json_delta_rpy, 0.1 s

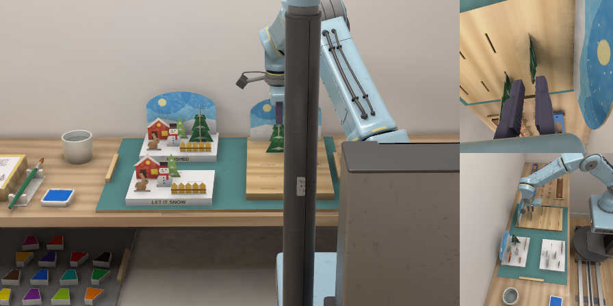R 631 198 125, 0 -1 -100, 100 1 0, 15. Camera -1137 251 846, 91 4 -42, 3 -100 -2

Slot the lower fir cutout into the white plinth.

{"arm": {"position": {"x": -0.8, "y": -0.1, "z": -2.9}}}
